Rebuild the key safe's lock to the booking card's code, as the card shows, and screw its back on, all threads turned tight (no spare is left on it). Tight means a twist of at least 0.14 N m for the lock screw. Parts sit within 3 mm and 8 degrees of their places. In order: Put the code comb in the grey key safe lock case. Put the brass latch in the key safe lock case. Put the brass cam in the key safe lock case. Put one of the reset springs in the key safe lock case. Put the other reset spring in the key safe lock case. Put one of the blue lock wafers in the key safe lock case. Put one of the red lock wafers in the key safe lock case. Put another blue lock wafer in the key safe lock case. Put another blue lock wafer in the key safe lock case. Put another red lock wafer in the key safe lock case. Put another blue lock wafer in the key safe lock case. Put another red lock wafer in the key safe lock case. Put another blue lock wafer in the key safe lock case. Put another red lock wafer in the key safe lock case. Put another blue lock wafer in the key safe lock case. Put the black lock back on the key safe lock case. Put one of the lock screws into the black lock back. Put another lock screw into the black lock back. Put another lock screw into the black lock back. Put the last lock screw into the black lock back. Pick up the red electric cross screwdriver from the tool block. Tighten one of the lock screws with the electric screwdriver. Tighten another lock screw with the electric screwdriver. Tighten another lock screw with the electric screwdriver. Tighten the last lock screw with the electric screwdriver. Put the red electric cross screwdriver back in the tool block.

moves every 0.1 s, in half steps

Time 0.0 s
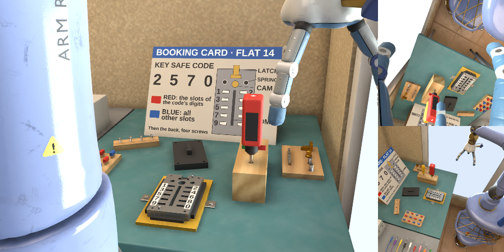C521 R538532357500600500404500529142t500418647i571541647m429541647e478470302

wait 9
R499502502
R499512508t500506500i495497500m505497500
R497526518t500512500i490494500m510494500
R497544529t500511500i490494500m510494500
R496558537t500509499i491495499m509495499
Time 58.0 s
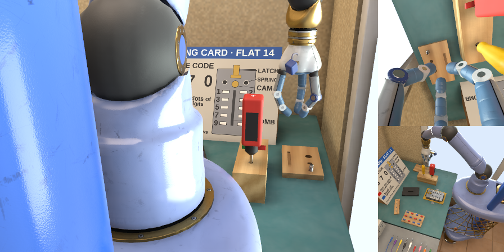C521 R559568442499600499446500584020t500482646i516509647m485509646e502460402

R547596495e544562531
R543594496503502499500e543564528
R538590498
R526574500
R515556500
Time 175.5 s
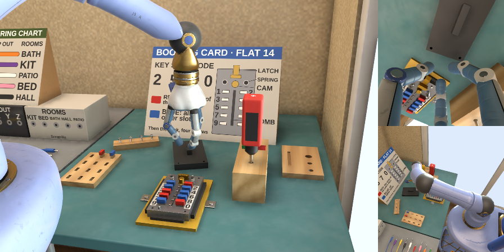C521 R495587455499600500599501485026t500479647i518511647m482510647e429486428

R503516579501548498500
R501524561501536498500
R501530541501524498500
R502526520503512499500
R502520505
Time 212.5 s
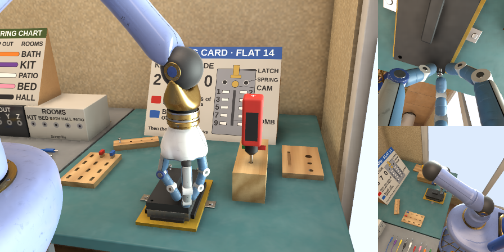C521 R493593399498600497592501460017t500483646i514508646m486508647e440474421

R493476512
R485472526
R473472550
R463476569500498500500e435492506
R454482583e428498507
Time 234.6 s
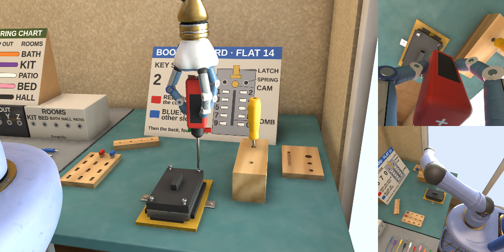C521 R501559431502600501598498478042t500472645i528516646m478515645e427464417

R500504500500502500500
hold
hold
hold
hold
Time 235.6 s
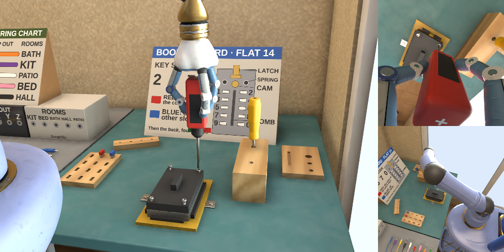C521 R501559431502600500597499477042t500471645i528516646m478515645e427464417

R500504500500500500500
hold
R498504499
hold
hold
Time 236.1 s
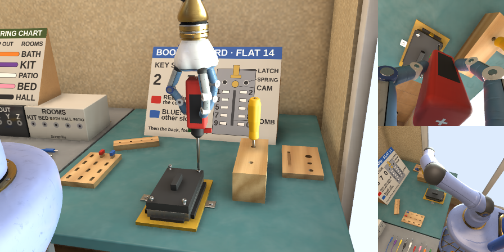C521 R501559431502600501597498477042t500471645i528516646m478515645e427464417

R500504500500502500500
hold
hold
hold
hold
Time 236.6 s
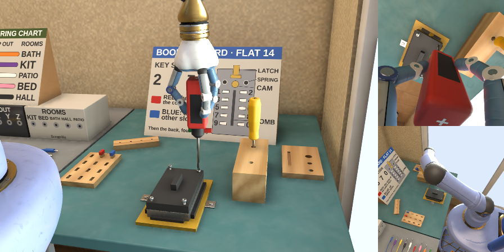C521 R502559431502600501597498476042t500472645i528516646m478516645e427464417

R500498500500500500500t500528487i460480475m531478478
hold
hold
hold
hold
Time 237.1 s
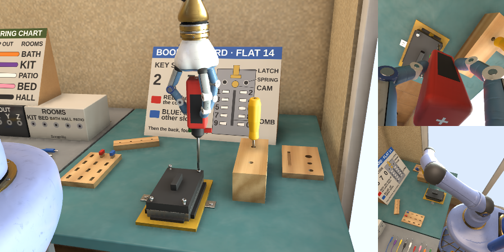C521 R502559431502600501597499477042t500471645i528516646m479516645e427464417

R500498500500492500500
R500498500500484500500
R500498500500480500500
R500498500500482500500
R500496500500488500500
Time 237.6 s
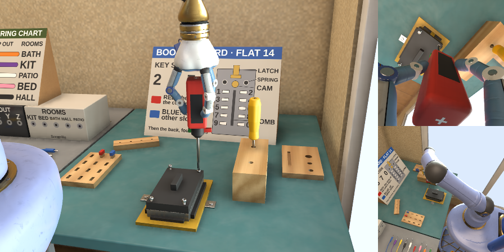C521 R502559431501600501600499491043t500471645i527516646m478514645e428462416

R500494500
hold
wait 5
R500500500
hold
hold
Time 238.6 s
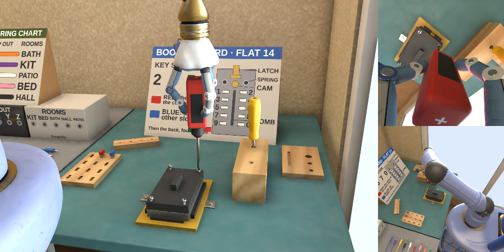C521 R502559431501600501600499492043t500471645i527516646m478514645e428462416

hold
R501488498
R498476499
R486468503500504500500
R469468507498508499500m533480478
R448472511498512499500e447488492
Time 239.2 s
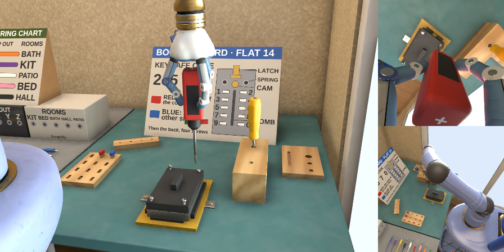C521 R500554431502600501599499490043t500471645i527516646m478514645e424459414

R431480515500516500500e435490491
R434498514500516500500e444494495
R451514510497512501500
R474518505
R491512501500502500500
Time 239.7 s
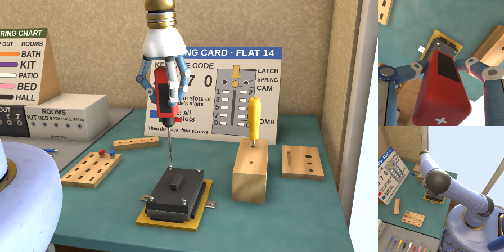C521 R485553434502600500598498478043t500471645i527516646m478515645e412459413

hold
R500500500
hold
R500498500
hold
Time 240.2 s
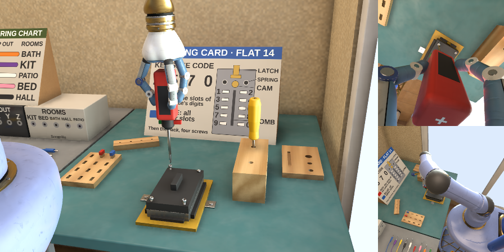C521 R485555435502600500597498478043t500471645i527516646m478515645e412459413

R499500497502504501500
R497506497504506500500
R497508497
R498506499
R503502499500502500500
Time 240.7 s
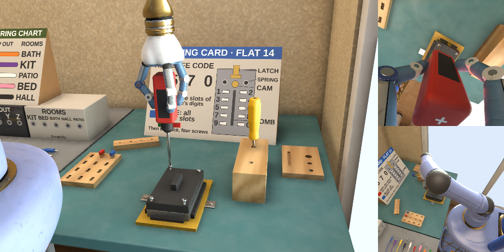C521 R484556434502600502597498475043t500471645i527516646m478515645e412459413

R504500500
R506498502
R501498507i461478475m533481478
R499498508
R495498507
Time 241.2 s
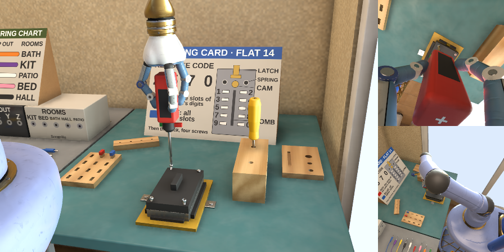C521 R485557435502600502597498474043t500471645i528516646m478515645e413459414

R493498501
R492498499
R493498495
R497498492
R501498492
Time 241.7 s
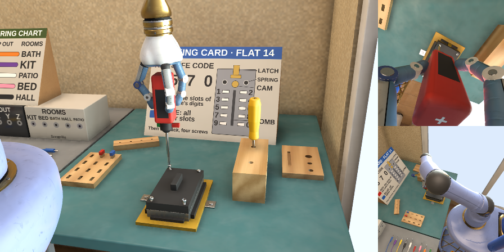C521 R484557434503600502597498474043t500471645i528516646m478515645e411459413

R505498493
R508498497
R509496499
R504490502
R497484501
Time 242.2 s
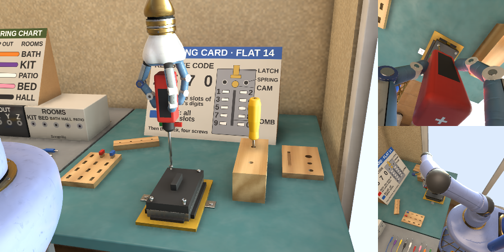C521 R485555434502600502597498474043t500471645i528516646m478515645e413458413

R496486500
hold
hold
hold
R501502498
R501506498
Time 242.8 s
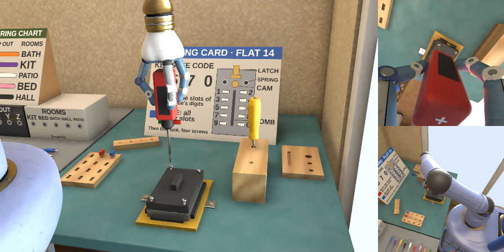C521 R485555434502600502597498474043t500471645i528516646m478515645e412458412

R500508500
R500506500
R504502502
R507498505
R503498508
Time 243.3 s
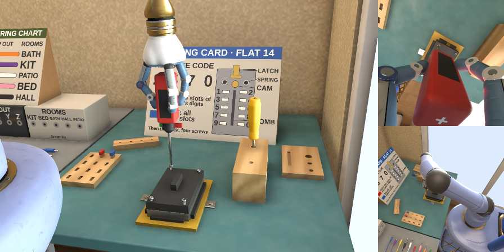C521 R485556435502600502597498474043t500471645i528516646m478515645e413459413

R499498508
R493498506e490506503
R490498503
R490498498
R494496493
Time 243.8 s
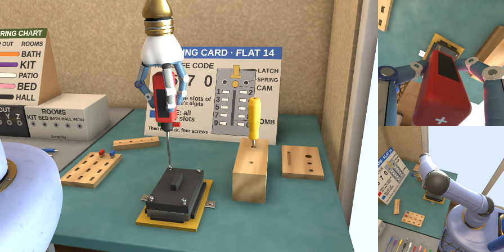C521 R484557436503600502597498474043t500471645i528516646m478515645e411460414

R497498490
R502498490
R506498491
R510498497
R510498502
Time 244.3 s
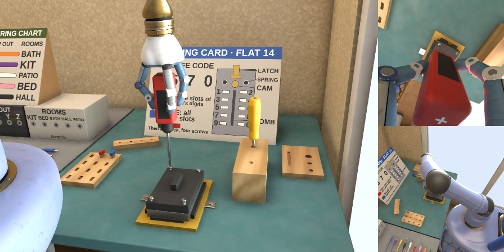C521 R484557434502600502597498474043t500471645i528516646m478515645e412459413

R507496505
R499490502
R494484500
R494486500
hold
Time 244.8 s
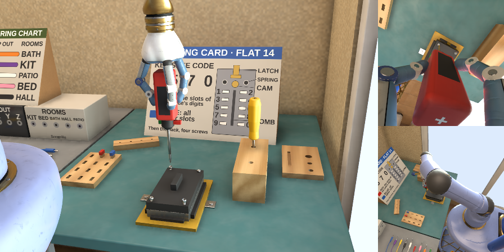C521 R485555434502600502597498474043t500471645i528516646m478515645e412458413

hold
R501498498
hold
R500504500i460480475
R499510502
R499512502
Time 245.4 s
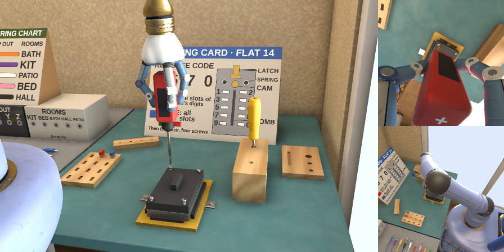C521 R485556435502600502597498474043t500471645i528517646m478515645e412459413

R498510499
R498506499
R500500500
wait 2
R500502500
R500506500
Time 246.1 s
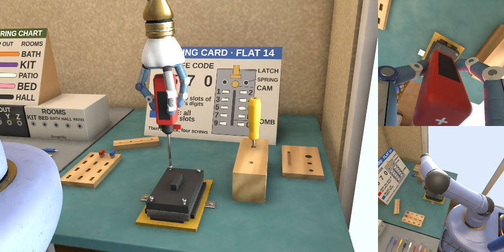C521 R484558435502600502597498474043t500471645i528517646m478515645e412459414

R500510500
R500510500
R500512500
hold
hold
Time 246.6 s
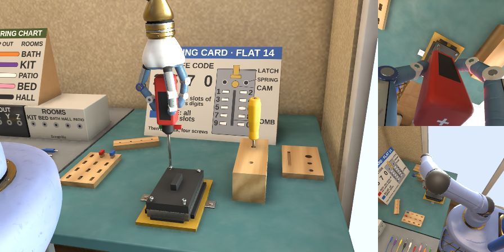C521 R485558434503600502597498474042t500472645i528517646m478516645e413459414

hold
hold
hold
hold
hold
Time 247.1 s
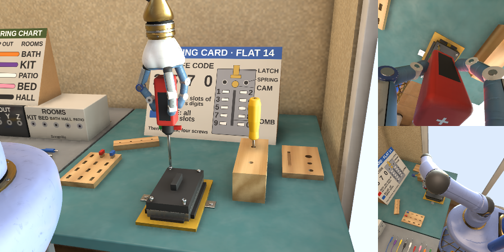C521 R485558435503600502597498474042t500472645i528517646m478516645e413459414

R500512500
hold
hold
hold
R497512501
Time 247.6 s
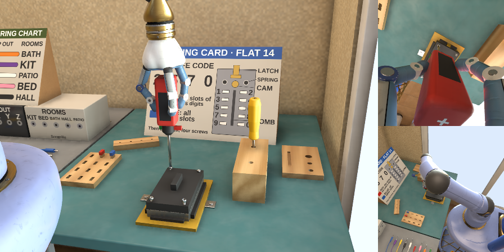C521 R485558434503600502597498474042t500472645i528517646m478516645e413460414

hold
hold
hold
hold
R500512500
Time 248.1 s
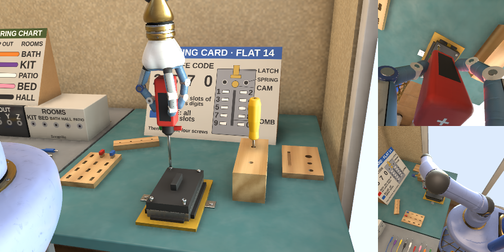C521 R485559434503600502597498474042t500472645i528517646m478516645e413460414

hold
R497512501
hold
hold
hold
